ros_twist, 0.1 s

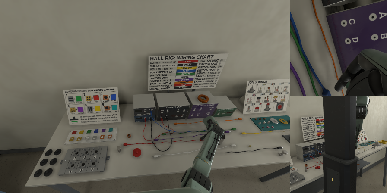R 602 579 32, 64 8 -77, -8 100 4, 9, tips 19 36 148, 21 77 150, 8 53 90, -13 48 79. Base. Head 86 42. Camera 36 84 841, 5 74 -67, 100 -7 0

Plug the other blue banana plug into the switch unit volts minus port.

twist: {linear: {x: 0.002, y: 0.009, z: -0.030}, angular: {x: 0.00, y: 0.00, z: 0.00}}
gripper: {position: 0.010}
thumb: {thumb_x: 0.000, thumb_y: 0.000, thumb_z: 0.000}
index: {index_x: 0.000, index_y: 0.000, index_z: 0.000}
middle: {middle_x: 0.000, middle_y: 0.000, middle_z: 0.000}
ring: {ring_x: 0.000, ring_y: 0.000, ring_z: 0.000}
cmd_vel: {linear: {x: 0.000, y: 0.000}, angular: {z: 0.00}}
head: {pan: 0.00, tilt: 0.00}
